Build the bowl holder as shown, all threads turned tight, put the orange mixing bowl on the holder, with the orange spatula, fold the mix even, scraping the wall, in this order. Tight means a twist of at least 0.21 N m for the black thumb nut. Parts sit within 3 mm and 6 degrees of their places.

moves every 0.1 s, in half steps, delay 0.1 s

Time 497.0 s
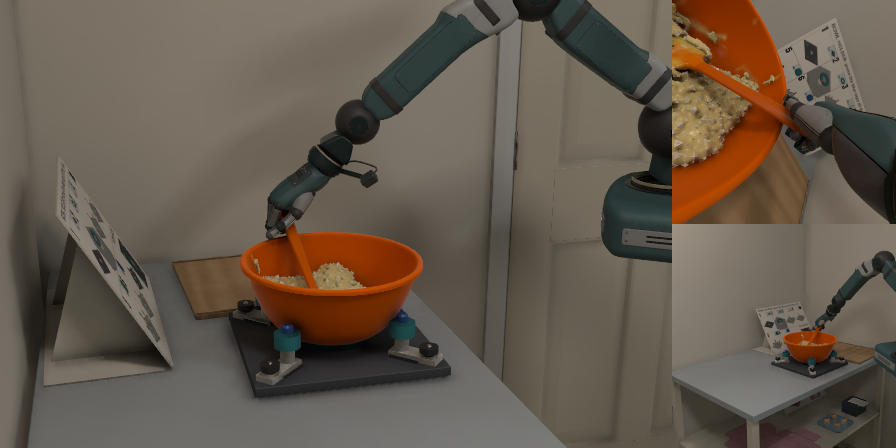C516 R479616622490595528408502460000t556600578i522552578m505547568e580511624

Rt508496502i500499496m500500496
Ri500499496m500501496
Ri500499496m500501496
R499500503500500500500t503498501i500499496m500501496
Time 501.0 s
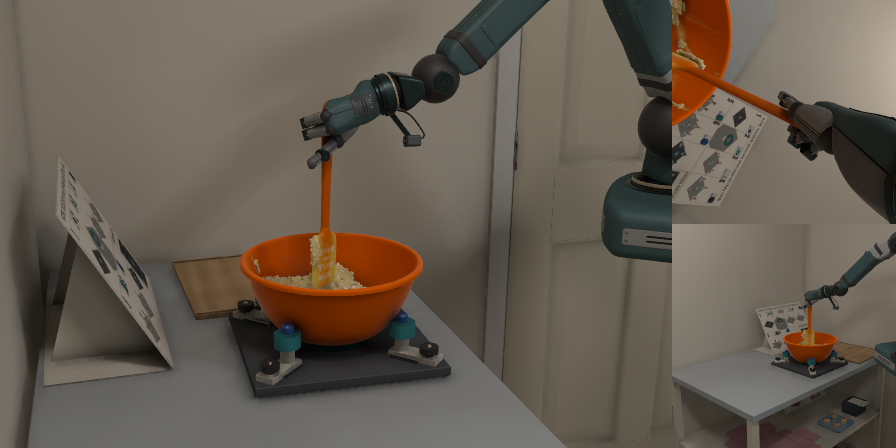C516 R483566592414533539458498409000t565596579i522542561m505542553e607491616

R515562554500508500500
R523540571500512500500
R515524573500512500500
R475512544503508501500i500501496
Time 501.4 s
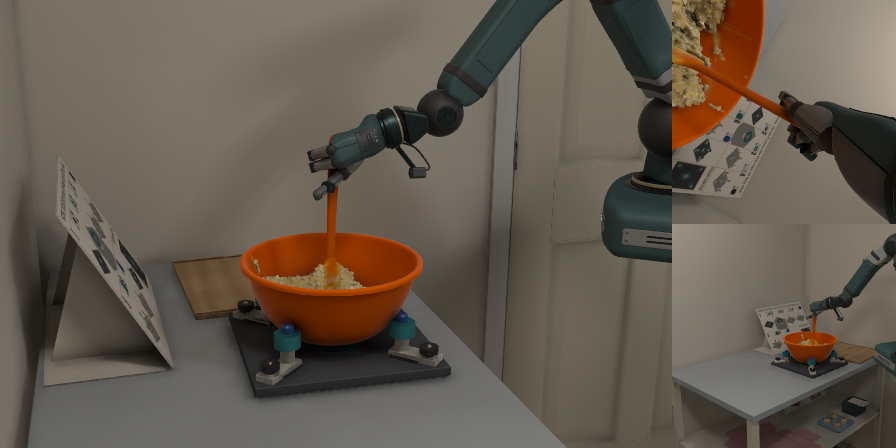C516 R486579601416534543453497412000t564597578i522542561m505541554e602494617

R439506505504502500500
R450510465506494501500
R488514439506488501500
R522512425507484503500
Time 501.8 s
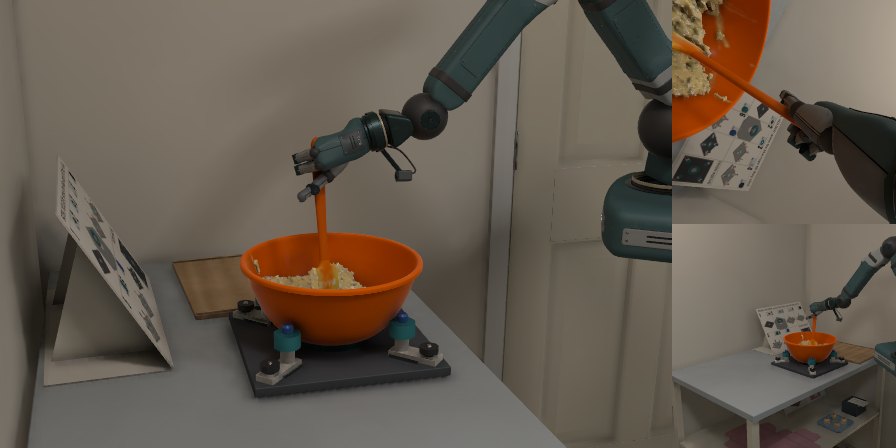C516 R479581603418535545451496413000t564597577i522542561m505541555e597497617

R536508418505482504500
R546504419502482503500i501501496
R553494427502484503500m501503499
R564490460501488502500t499501500
